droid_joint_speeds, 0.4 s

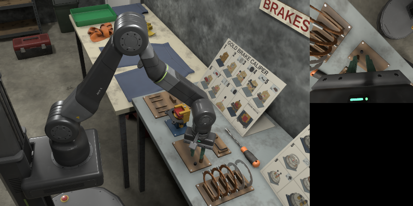R joints 9 43 88 0 48 -66, 546 -143 74, 3 0 -100, -83 55 -2, 25. Torso joints 490. Base. Camera 196 -799 970, 19 73 -66, 97 -23 2

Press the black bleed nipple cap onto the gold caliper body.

[0.00, 0.12, 0.02, -0.02, -0.10, 0.06, 0.77, 0.000, 0.000, 0.000, 0.000]
